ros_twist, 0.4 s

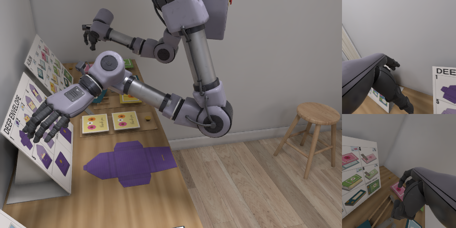R 568 -405 232, 23 -7 -97, 61 -77 19, 20, tips 15 23 109, 23 71 110, 5 44 74, -11 40 66, -27 37 60. L 330 401 300, 45 18 -87, -30 -89 -34, 96, tips 15 12 123, 26 -105 124, 5 -106 125, -16 -106 122, -40 -102 103. Base. Camera -97 1023 752, 15 -85 -50, -98 -19 3

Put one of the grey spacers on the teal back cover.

right_twist: {linear: {x: -0.024, y: 0.134, z: -0.083}, angular: {x: -0.44, y: -0.39, z: 0.96}}
right_gripper: {position: 0.019}
right_thumb: {thumb_x: 0.000, thumb_y: 0.000, thumb_z: 0.000}
right_index: {index_x: 0.000, index_y: 0.000, index_z: 0.000}
right_middle: {middle_x: 0.000, middle_y: 0.000, middle_z: 0.000}
right_ring: {ring_x: 0.000, ring_y: 0.000, ring_z: 0.000}
right_little: {little_x: 0.000, little_y: 0.000, little_z: 0.000}
left_twist: {linear: {x: 0.000, y: 0.000, z: 0.000}, angular: {x: 0.00, y: 0.00, z: 0.00}}
left_gripper: {position: 0.096}
left_thumb: {thumb_x: 0.000, thumb_y: 0.000, thumb_z: 0.000}
left_index: {index_x: 0.000, index_y: 0.000, index_z: 0.000}
left_middle: {middle_x: 0.000, middle_y: 0.000, middle_z: 0.000}
left_ring: {ring_x: 0.000, ring_y: 0.000, ring_z: 0.000}
left_little: {little_x: 0.000, little_y: 0.000, little_z: 0.000}
cmd_vel: {linear: {x: 0.000, y: 0.000}, angular: {z: 0.000}}
